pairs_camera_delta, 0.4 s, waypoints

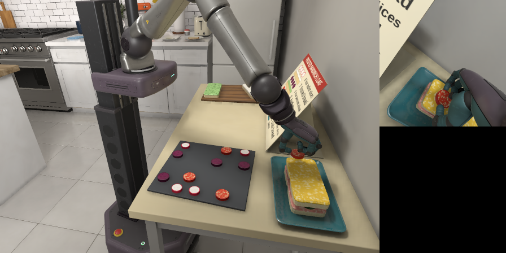R 320 85 743, 3 88 47, 98 7 -20, 20, tips 17 22 106, 17 70 108, 6 44 72, -10 41 64, -21 39 59. Base. Camera 522, -4 -88 -47

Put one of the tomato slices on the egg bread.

position x=+17 y=+23 z=+11 rotation rx=-0.2 ry=+0.4 rz=+0.1 grip=-1 thumb thumb_x=+0 thumb_y=+0 thumb_z=+0 index index_x=+1 index_y=-1 index_z=+0 middle middle_x=+0 middle_y=+0 middle_z=+1 ring ring_x=+0 ring_y=+0 ring_z=-1 little little_x=+0 little_y=+0 little_z=-1 | base forward=+0 left=+0 turn_left=+0.0
